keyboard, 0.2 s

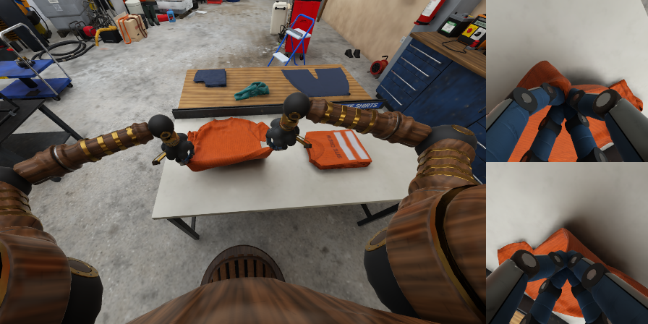R 158 589 503, -3 97 25, -99 0 -10, 0, tips 0 -10 179, 8 0 183, -1 10 181, -12 2 181. L -292 666 494, -3 97 25, -99 0 -11, 3, tips 0 10 180, 14 -2 180, -1 -13 183, -6 -1 182. Base. Head -5 55. Camera 836, 0 82 57, 100 0 0

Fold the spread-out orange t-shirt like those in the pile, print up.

R> d3 f17 s31 k2 L> d2 f14 s26 k2 l1 x3
